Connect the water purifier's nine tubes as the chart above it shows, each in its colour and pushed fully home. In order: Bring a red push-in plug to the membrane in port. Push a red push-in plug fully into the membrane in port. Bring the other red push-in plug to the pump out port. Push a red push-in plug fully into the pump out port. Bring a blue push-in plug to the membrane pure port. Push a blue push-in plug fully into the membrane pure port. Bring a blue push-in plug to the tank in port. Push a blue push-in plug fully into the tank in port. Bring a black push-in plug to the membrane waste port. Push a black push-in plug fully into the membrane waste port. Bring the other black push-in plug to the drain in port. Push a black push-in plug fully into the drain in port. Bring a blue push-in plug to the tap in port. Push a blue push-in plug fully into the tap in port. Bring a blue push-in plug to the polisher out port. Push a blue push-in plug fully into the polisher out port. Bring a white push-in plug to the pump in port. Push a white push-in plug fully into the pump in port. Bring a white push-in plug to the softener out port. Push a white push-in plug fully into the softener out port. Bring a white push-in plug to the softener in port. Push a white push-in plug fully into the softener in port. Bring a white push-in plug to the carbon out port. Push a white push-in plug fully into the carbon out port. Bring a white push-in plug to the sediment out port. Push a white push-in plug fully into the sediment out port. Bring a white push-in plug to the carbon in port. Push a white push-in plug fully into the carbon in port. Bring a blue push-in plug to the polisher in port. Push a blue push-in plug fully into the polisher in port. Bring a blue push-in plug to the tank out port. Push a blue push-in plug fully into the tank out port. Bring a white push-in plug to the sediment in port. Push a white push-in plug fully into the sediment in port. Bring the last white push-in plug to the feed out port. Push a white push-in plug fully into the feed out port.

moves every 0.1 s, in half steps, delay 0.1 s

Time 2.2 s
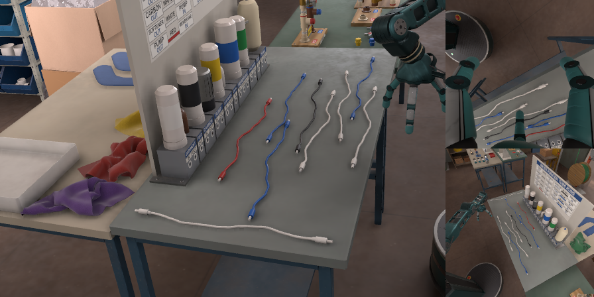C530 R604676568500600500401500486148t500416653i573542653m427542653e638599602

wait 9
R498502503
R486510524t500506500i495497500m505497500
R473520549500498500500t500512500i490494500m510494500
R458530578499496502500t500511500i490494500m510494500
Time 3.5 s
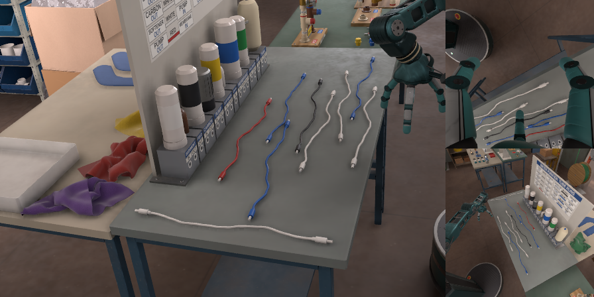C530 R602678571500600500401500486145t500419653i570540653m430540653e637600603

R449536598499496502500t500509500i491495500m509495500
R448536611499494502500t500506500i491495500m509495500
R453534614501494503500t500505500i491495500m509495500
R457528616501494503500t500505500i491495500m509495500
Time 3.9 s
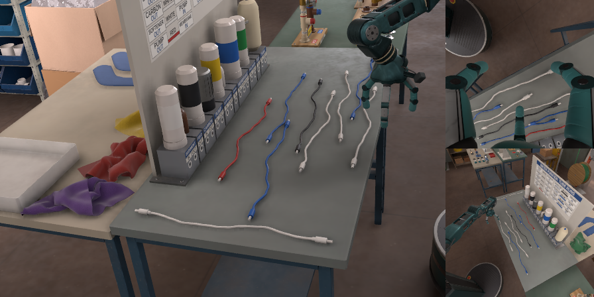C530 R592685592499600499402498482118t500431653i558533653m442533653e632603614

R460526618502494501500t500507500i491495500m509495500
R465522621500494500500t500508500i490494500m509495500
R471520623500494500500t500508500i490494500m510494500
R476514626500492500500t500508500i490494500m510494500
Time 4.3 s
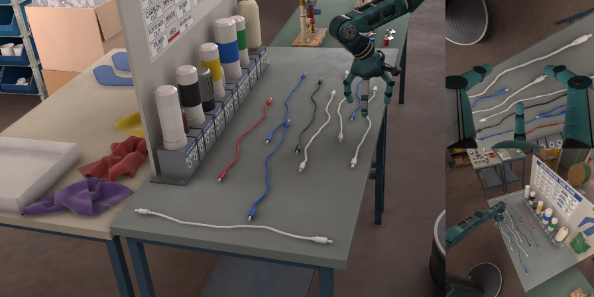C530 R584691617498600498403498478096t500440653i547527653m453527653e627607628

R484512625501492498500t500508500i490494495m510494496
R490506627501494498500t500508500i490494490m510494490
R496506628502494497500t500508500i490494486m510494487
R500502628502494497500t500511495i490494488m510494488
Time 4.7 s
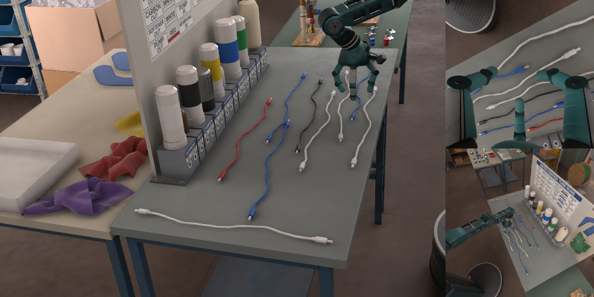C530 R581693641499600498404499473072t500448653i535520648m464521649e625609643

R509502626502494497500t500512490i491495492m509495492
R513498627502496497500t500512487i491495497m509495496
R521498624503496495500t500512488i491495499m508496498
R530500625502496492500t500510493i496497500
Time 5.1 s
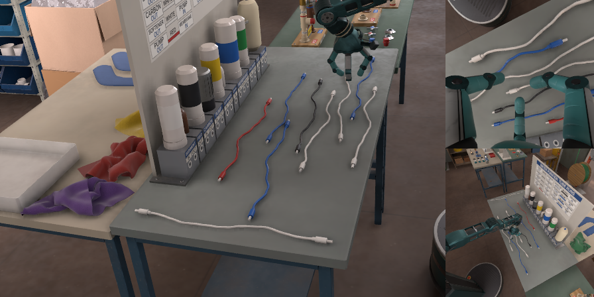C530 R583693672503600499405502469042t500464642i523513636m477513637e625609659

R537500622502496492500t500508497i496497500m504498500
R543500619502496492500t500506499m504498500
R545498613502496492500t500505499
R541498592502498492500t500504500e532540544
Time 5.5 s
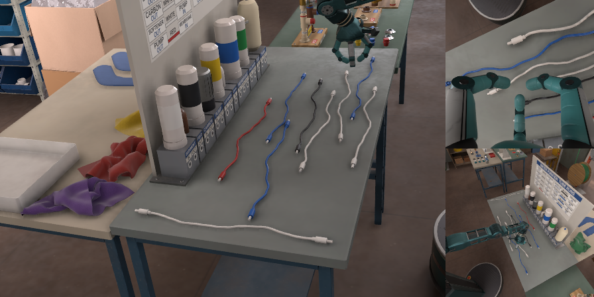C530 R592693698508600500406508466027t500475637i518510637m482510636e628610673

R538500569504500493500t500502500e530552532
R533502557503500495500t500505498i494496497m505497497e523530523
R535500558503498495500t500503500i499500500m500500501
R552500577502500492500t500504498i496497497m504498498
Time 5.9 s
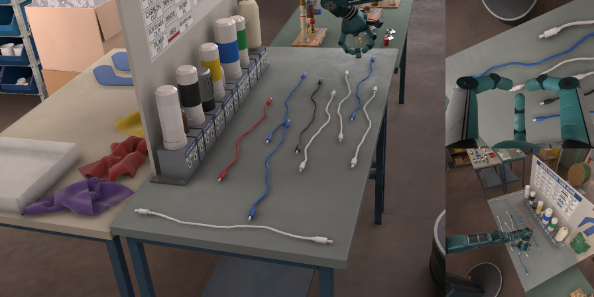C530 R600693713513599501407512465020t500479636i515508635m486508635e633617681

R568498594503500490500t500501501i502501501m498501501
R579498598503500488500i502501501m498501501
R585500595504502486500
R590496591505502487500
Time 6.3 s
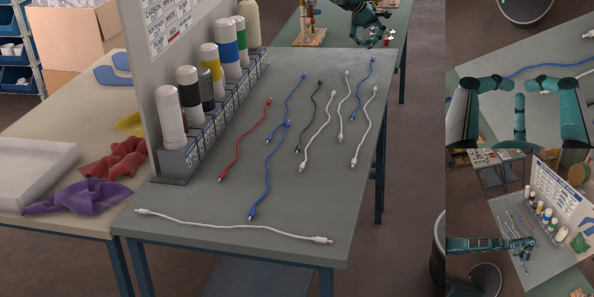C530 R615692732521598502408520466020t500481636i515509636m485509636e640622690

R593494586505502487500
R598494577505504487500
R600490574506506485500
R605490570506506485500
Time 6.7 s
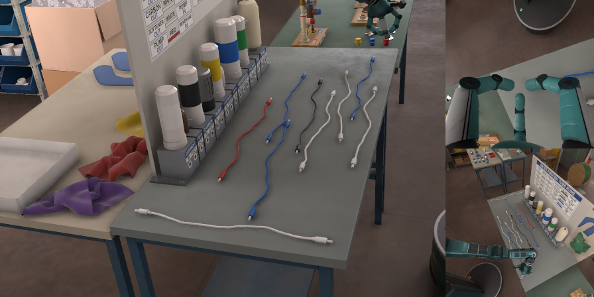C530 R635691750530595505410530469021t500481636i516509636m484509636e650627699

R607486566506506485500
R611482559505508484500
R612476555505508484500
R612472550505508487500
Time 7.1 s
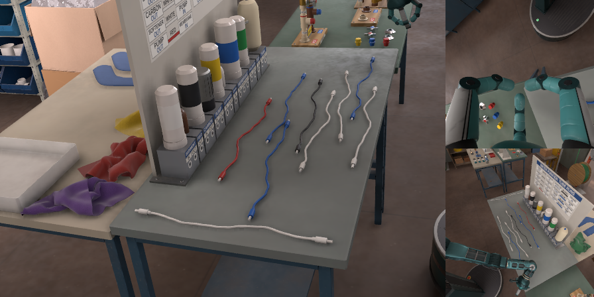C530 R659688764540591506412540475021t500481636i516509636m484509636e661632705

R615470545505510487500
R616468539506510485500
R617466535506510485500
R614464531508510486500
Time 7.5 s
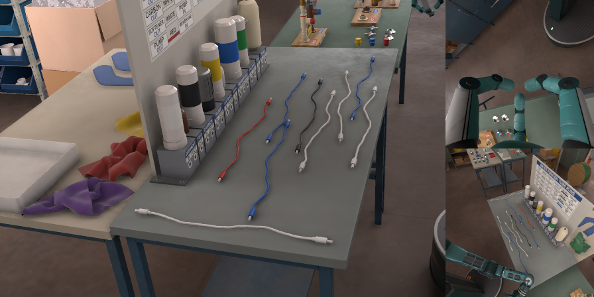C530 R684681773549587506415549482021t500481636i516509636m484509636e672637709

R607464527507508488500
R588470520504506489500
R564478515502506492500
R531490507
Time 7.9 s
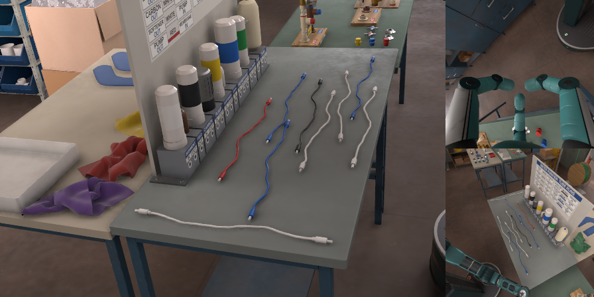C530 R705674779556583506418556489021t500481636i516509636m484509636e682640712

R508496502
hold
hold
hold
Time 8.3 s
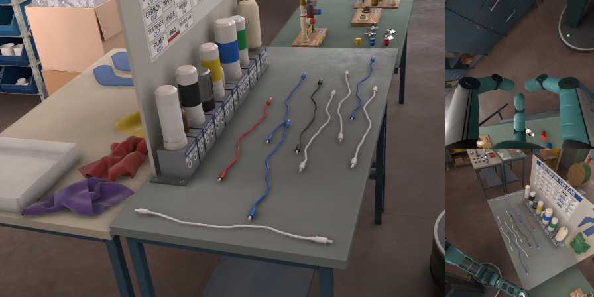C530 R707673779557582506418557490021t500481636i516509636m484509636e684639712

hold
B502500502
B508500508
R498500499501500498500 B516500518
B524501527
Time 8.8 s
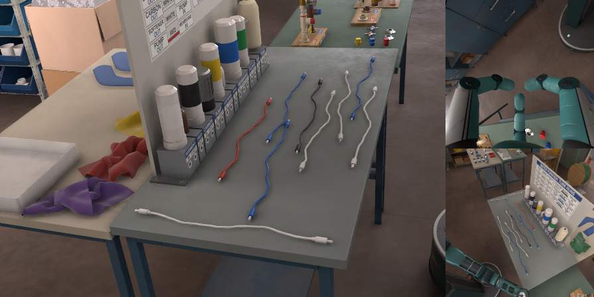C530 R706673779556582506418557490021t500481636i516509636m484509636e682639712

B531501536
R492500498 B539501542
B546502549
B551503557
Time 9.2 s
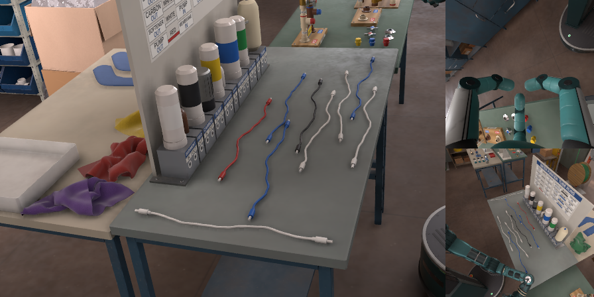C530 R681673774556582512420557482021t500481636i516509636m484509636e664639705

R497498498500498500500 B556503563
R498498496 B562504567
B566504572
B569505575
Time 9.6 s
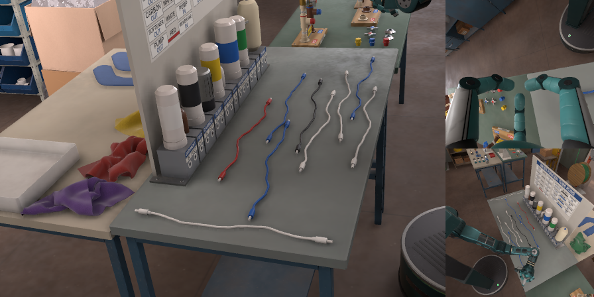C530 R636673759553582523425557467021t500481636i516509636m484509636e633640687

R498498496 B571505577
B572505579
B573506579
B573506580
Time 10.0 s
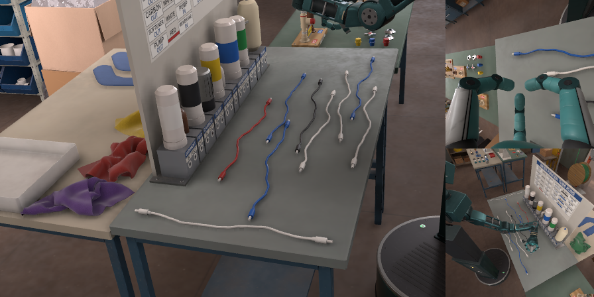C530 R585673727546582534435557451021t500481636i516509636m484509636e598640657

B571506577
B568505573
B566505570
B562504566
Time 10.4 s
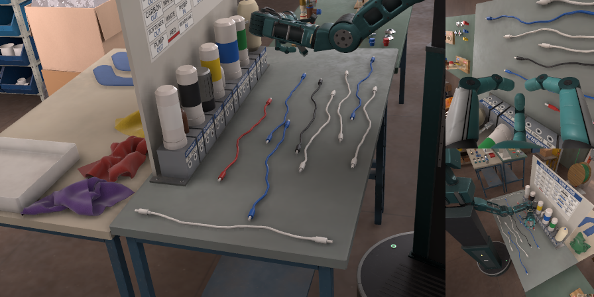C530 R542673684537582544448558437021t500481636i516509636m484509636e572640619

B557504562
B551503556
R503500502 B546503549
B539502541
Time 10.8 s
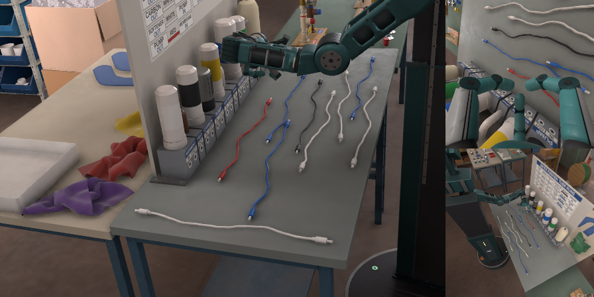C530 R516673643528582550461558428021t500481636i516509636m484509636e557640585

B532502533
B524501525
R503500507 B516501517
B508501508
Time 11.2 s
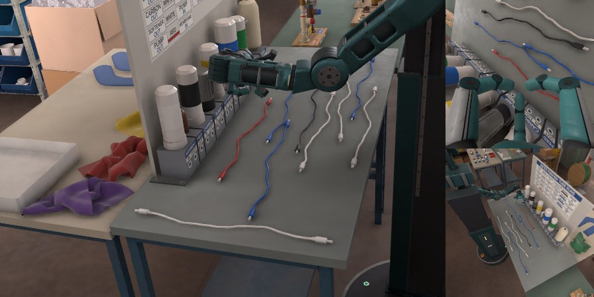C530 R504673618522582553469558425021t500481636i516509636m484509636e551640564

B498501503
R501500505 B486501503
B473501507
R503500507499502502500 B460500511
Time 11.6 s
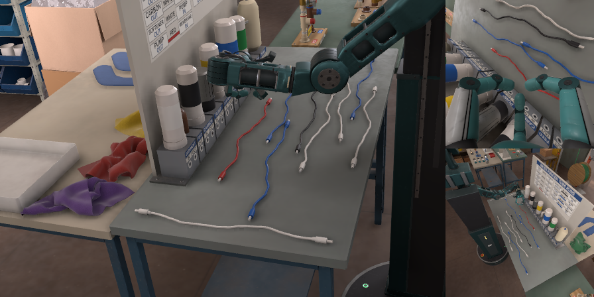C530 R504673616522582553469558424021t500481636i516509636m484509636e552640565

B449500513
R503498507 B442499512
B438499512
B436499511
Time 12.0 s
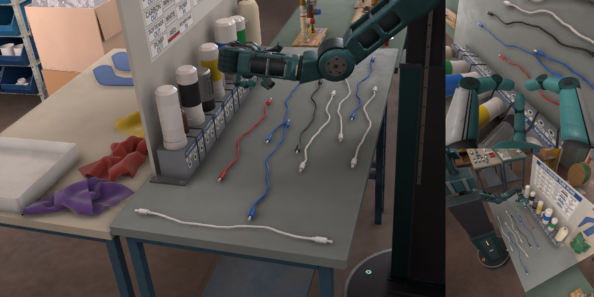C530 R511673635521582553469557424021t500481636i516509636m484509636e559640582

B437499509
B442499508
B451499507
B461499506
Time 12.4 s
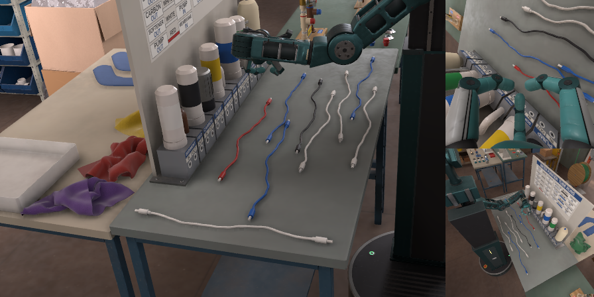C530 R519673658520582553471557423021t500481636i516509636m484509636e568640606

B473499504
B486499502
hold
hold
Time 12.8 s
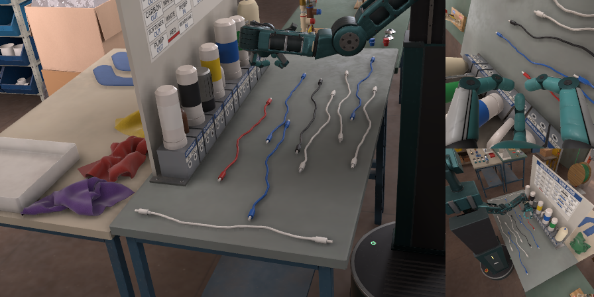C530 R523673668519582554472557423021t500481636i516509636m484509636e572640616

hold
hold
hold
hold
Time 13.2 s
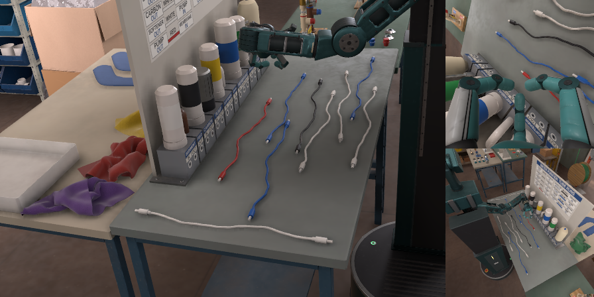C530 R523673667519582554472557423021t500481636i516509636m484509636e572640616

hold
hold
B500500500
R500504500
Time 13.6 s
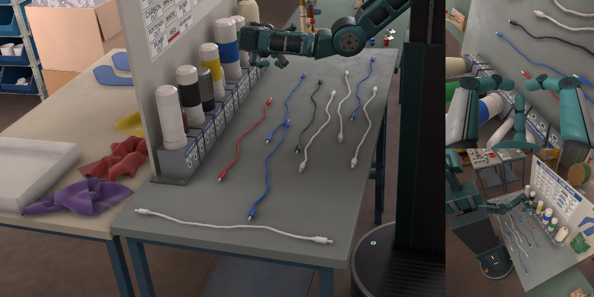C530 R523673668519582554472557423021t500481636i516509636m484509636e572640616

R502516501e500516500
R502532501e500534500
R500546500e500544500
R498554499e500544500
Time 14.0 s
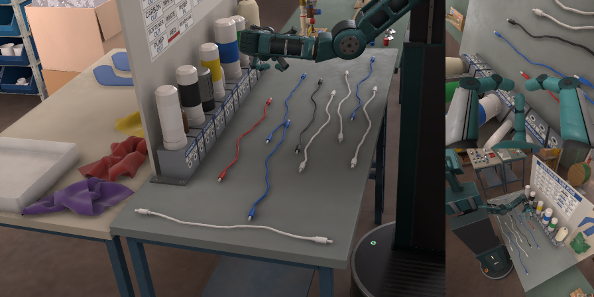C530 R523677668519582554472557423021t500481636i516509636m484509636e572643616

R500552500e500544500
R500544500e500542500
R500538500e500542500
R500540500e500542500
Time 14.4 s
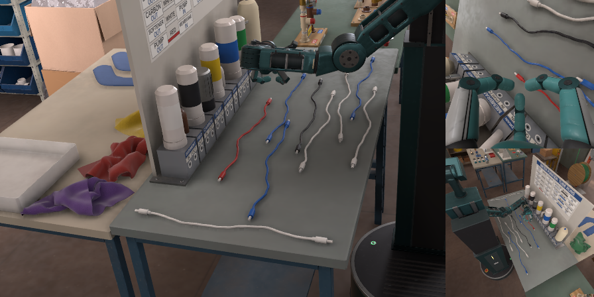C530 R523687668520582554472557423021t500481636i516509636m484509636e572652616

R500542500e500542500
R500540500e500542500
R500540500e500542500
R500538500e500542500
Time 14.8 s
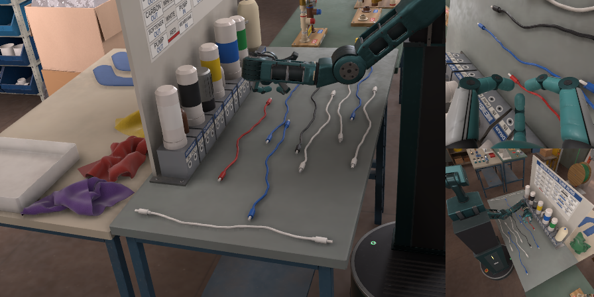C530 R523696668519582554472557423021t500481636i516509636m484509636e572661616

R500526500e500540500
R500510500
hold
hold
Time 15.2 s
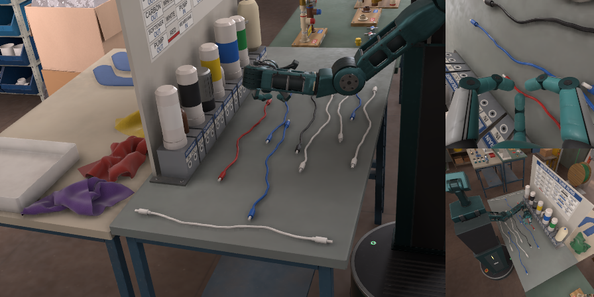C530 R523702668520582554472557423021t500481636i516509636m484509636e572669616

hold
hold
R478498510501494498500
R454494522502490497500
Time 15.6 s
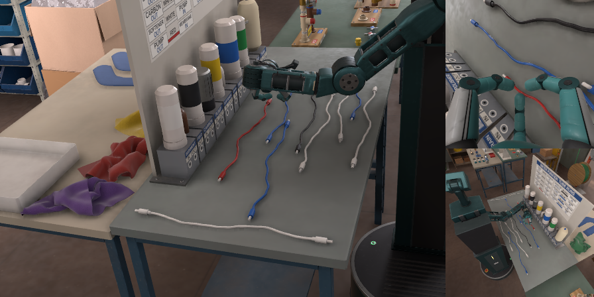C530 R522702668519582554472557423021t500481636i516509636m484509636e572668616

R444494527500490500500
R450500526499492502500
R469500517498494503500
hold
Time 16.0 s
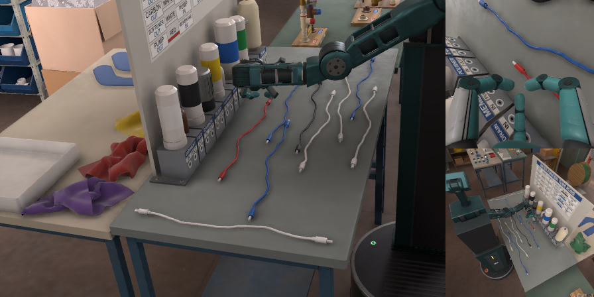C530 R512701673516582555478558421021t500481636i516509636m484509636e564657619

hold
R501500498500500500500
R500502500
hold
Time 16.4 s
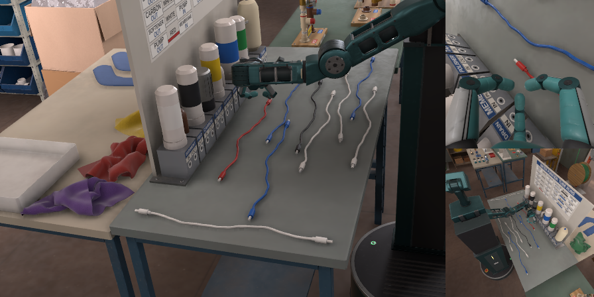C530 R511701673515582555478557421021t500481636i516509636m484509636e563656619

hold
R510510515
R521520531500498500500
R525534540
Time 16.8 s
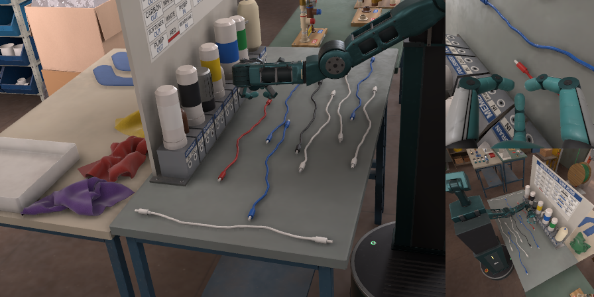C530 R512703676515582555478557421021t500481636i516509636m484509636e564656620

R523540539500498500500
R518540529
R510534518
R504530509
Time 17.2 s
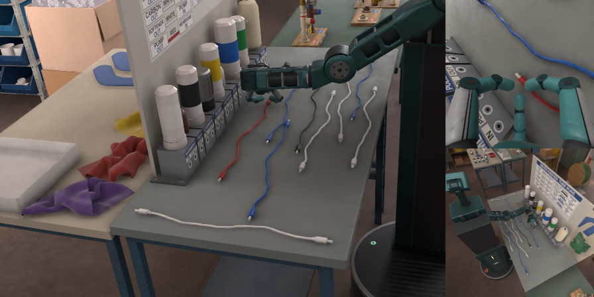C530 R517710683515582555479557421021t500481636i516509636m484509636e568662624

R502526504
R502514501
R500506500500498500500
hold
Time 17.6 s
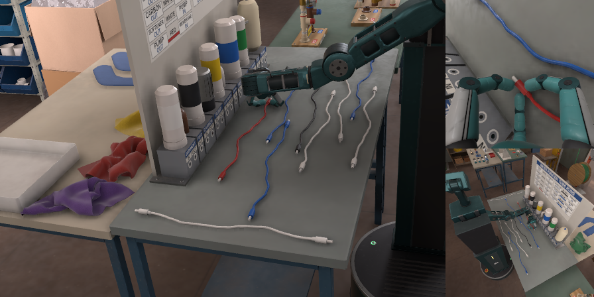C530 R517714684514582555479557421021t500481636i516509636m484509636e567661625

hold
Rt500503500i498499500m502499500
Rt500505500i496498500m504498500
Rt500505500
Rt500504500i496498500m504498500
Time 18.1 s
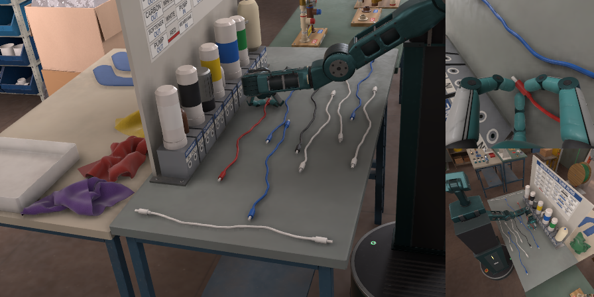C530 R517714684514582555480557420017t500483636i515508636m486508636e568661625

Rt500501499i498499498m502499498
Rt500505495i490494492m510494492
Rt500511491i483490485m517490485
Rt500513490i480488481m520488481
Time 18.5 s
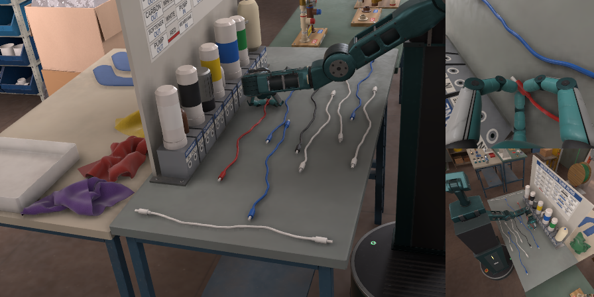C530 R517714684514582555480557420013t500487635i514508636m487508636e568661624

R502502501t500509494i478487479m522488479
R502486501t500502502i479488481
R502468501t500499504i481489484m518489484
R502456501t500497505i483490486m516491486
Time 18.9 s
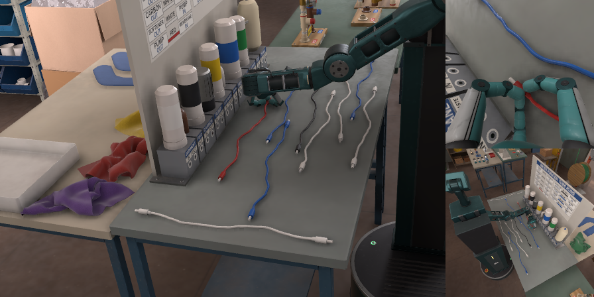C530 R517713684514582555480557420004t500499625i513508636m488507636e568662624

R503460499t500495505i485491487m515492487
R501474498t500494506i487493490m513493490
Rt500494506i489493491m511494491
Rt500495505
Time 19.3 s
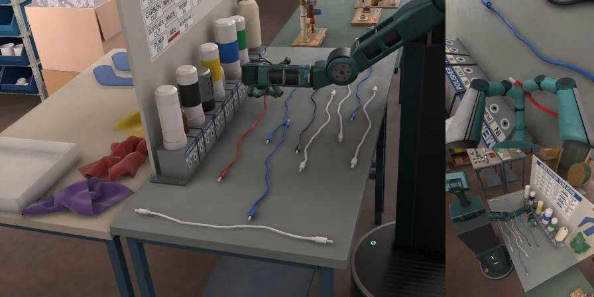C530 R517706684514582555480557420005t500497627i513508636m488507636e570664624

Rt500497504
R500498500t500499502i487492489m513493489
R500488500t500501501i486492488m514492488e500488500
R500472500t500502500e500472500
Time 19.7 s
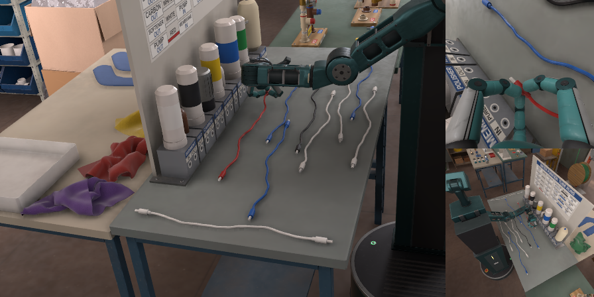C530 R517706684514582555480557421007t500494629i513508636m488507636e570664624

R500460500e500460500
R502458501t500500501i485491487m515492487e500456500
R502464501t500499502e500462500
R500480500i486492488m514492488e500478500
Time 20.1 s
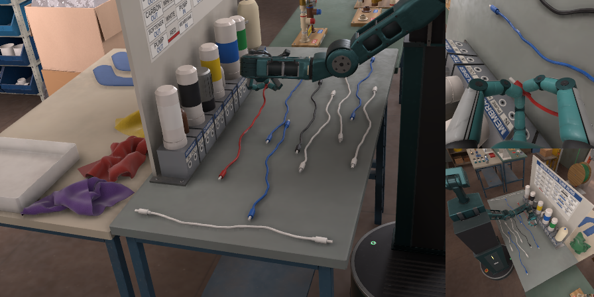C530 R517698684514582555480557421006t500495628i513508636m488507636e570657624

R501494498
Rt500499503
hold
Ri487492489m513492489
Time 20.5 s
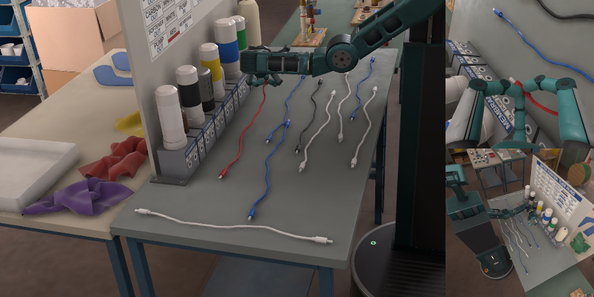C530 R517696684514582555480557420006t500495628i513508636m488507636e570654624

hold
R499500502502496501500
R496504502504488500500t500498502m513493489
R493508503508478502500t500498503i487493490
R489508503511470502500m512493490
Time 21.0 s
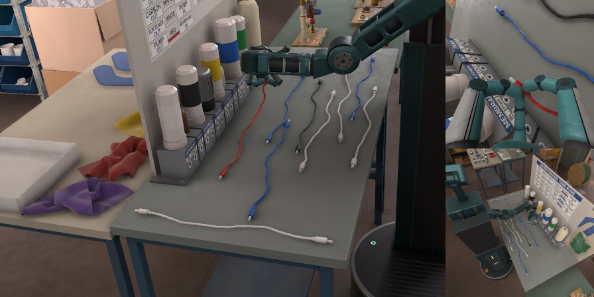C530 R517696684512581557483558421006t500495628i513508636m488507636e571656624

R489508503512466503500t500499502
R489508503514464504500i487493489
R491510504514464504500
R490510506511464504500
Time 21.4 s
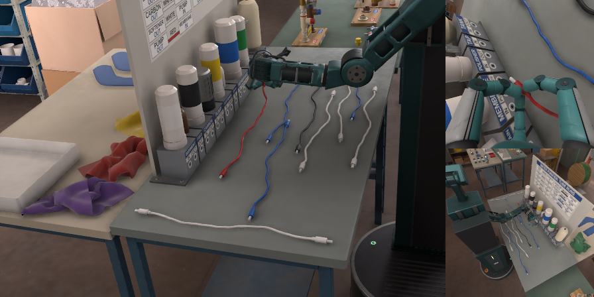C530 R514698685496576565500565424007t500495629i513508636m488507636e581667621

R489510507511464504500m513493489
R487510506513464505500
R488510505513464505500i487492489
R491510504512464507500
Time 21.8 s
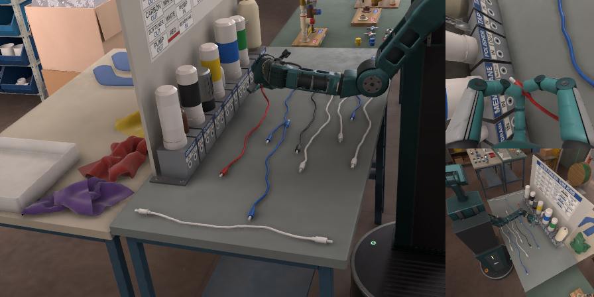C530 R511699686476570568518572432007t500495629i513508636m488507636e591675620

R492508505512464507500t500500501i486492488m513492488
R492504505514466508500
R493502503514466508500
R496500502514464508500m514492488
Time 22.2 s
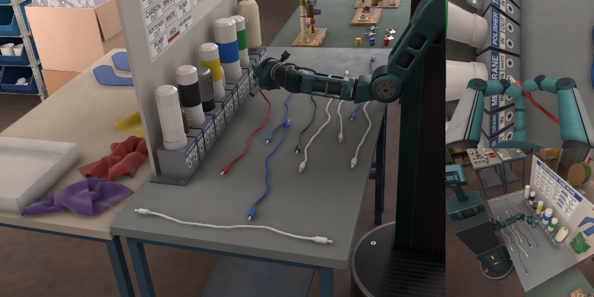C530 R508701687456562565530578445007t500495628i513508636m488507636e602680621

R499498502512464507500t500500502
R501496498512464507500
R504496493509464505500
R506498485504462500500
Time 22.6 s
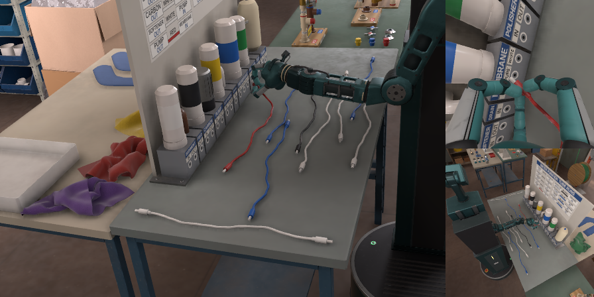C530 R507700687437554557538584462007t500495628i513508636m488507636e610683621

R507496481503464499500
R509500482499470495500
R510506483496476491500
R499514486493478484500
